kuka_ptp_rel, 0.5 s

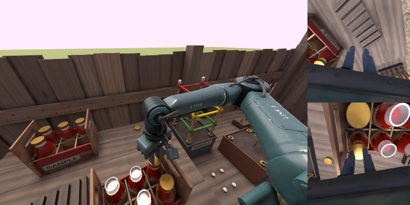R joints 100 39 -95 129 -84 86 -114, 325 -108 201, 0 0 -100, -39 92 0, 20. L joints 114 73 -97 116 -77 101 -86, 378 333 280, 0 0 -100, -78 63 0, 20. Torso joints 411. Base. Camera 115 -30 564, 82 -29 -50, -33 -94 0

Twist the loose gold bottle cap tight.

R: PTP_REL {A1 -1.34, A2 -0.36, A3 -0.97, A4 -0.54, A5 -1.30, A6 -0.64, A7 0.90}
L: PTP_REL {A1 -0.06, A2 -0.07, A3 -0.03, A4 -0.14, A5 -0.03, A6 -0.04, A7 -0.08}
